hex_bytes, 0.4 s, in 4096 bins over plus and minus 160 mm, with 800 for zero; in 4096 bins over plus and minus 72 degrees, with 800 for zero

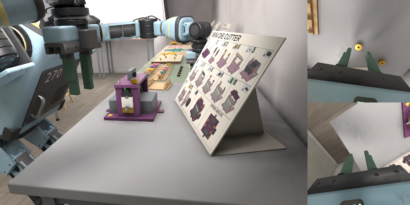R -157 123 479, 0 100 0, 39 0 92, 34. L 188 254 1017, -1 100 0, 98 1 -18, 45. Base. Camera 311, -1 33 94, 100 4 0

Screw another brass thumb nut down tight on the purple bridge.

7FD7C07FD7F98037D8B1180380484C800800800977800800800
